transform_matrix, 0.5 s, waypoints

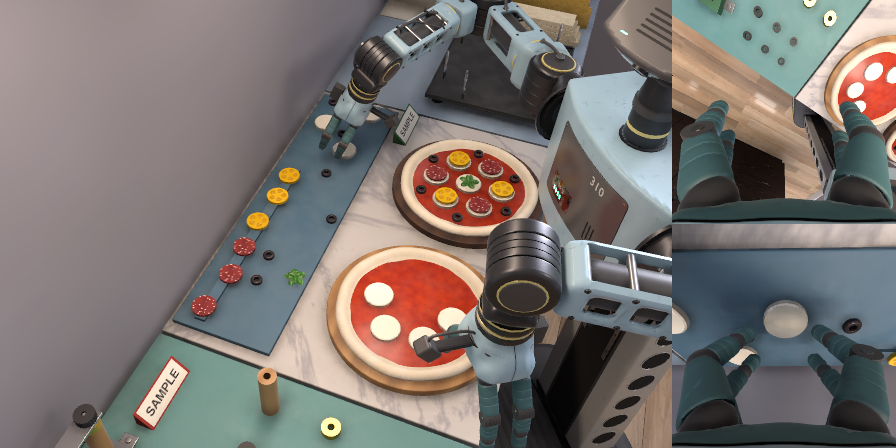R 417 -407 43, 28 -19 -94, 56 83 0, 57, tips 18 -37 131, 19 37 131, -19 36 131, -19 -36 131. L 417 317 267, 0 0 -100, 0 -100 0, 112, tips 19 66 131, 19 -66 131, -19 -66 131, -19 66 131. Base. Camera 676 659 964, -16 -66 -73, -98 22 2
right matrix: -0.777 0.561 0.285 0.417 0.529 0.828 -0.189 -0.407 -0.342 0.004 -0.940 0.043; gripper: 0.057; thumb: 0.018 -0.037 0.131; index: 0.019 0.037 0.131; middle: -0.019 0.036 0.131; ring: -0.019 -0.036 0.131
left matrix: 1.000 0.001 -0.003 0.417 0.001 -1.000 -0.001 0.317 -0.003 0.001 -1.000 0.267; gripper: 0.112; thumb: 0.019 0.066 0.131; index: 0.019 -0.066 0.131; middle: -0.019 -0.066 0.131; ring: -0.019 0.066 0.131
base: 0.000 0.000 0.000

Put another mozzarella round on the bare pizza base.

right matrix: -0.777 0.561 0.285 0.418 0.529 0.828 -0.188 -0.405 -0.342 0.004 -0.940 0.043; index: 0.019 0.036 0.131; ring: -0.019 -0.035 0.131
left matrix: 1.000 0.001 -0.001 0.417 0.001 -1.000 -0.001 0.317 -0.001 0.001 -1.000 0.267
